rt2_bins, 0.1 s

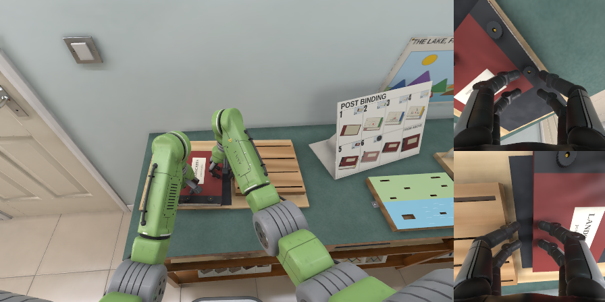R 563 -3 50, 0 4 -100, 2 100 4, 28, tips 18 -22 147, 18 22 147, -18 22 147, -18 -22 146. L 471 140 65, 4 5 -100, -76 65 0, 28, tips 19 22 146, 18 -22 146, -18 -21 147, -18 22 147. Base. Camera 109 -1 731, 63 -2 -77, -2 -100 0

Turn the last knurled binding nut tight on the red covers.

0 128 128 128 128 128 128 197 128 128 128 128 128 128 128 128 128 128 128 128 125 129 128 128 128 173 196 128 128 128 128 128 128 128 128 128 128 128 128 128 128 128
